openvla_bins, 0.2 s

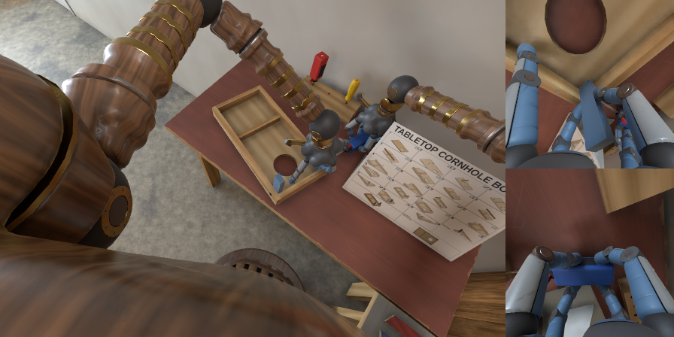R 444 -121 987, -3 42 91, 97 24 -8, 50, tips 0 -34 176, 31 -5 175, -5 35 176, -38 5 178. L 251 -27 905, 21 32 92, -53 -76 38, 27, tips 0 23 178, 127 0 172, -1 -24 178, -125 0 174. Base. Camera 875, 0 -44 -90

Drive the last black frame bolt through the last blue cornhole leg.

128 128 128 128 128 128 45 128 128 128 128 128 128 128 128 128 128 128 128 128 130 133 128 128 128 16 128 128 128 128 128 128 128 128 128 128 128 128 128 128 128
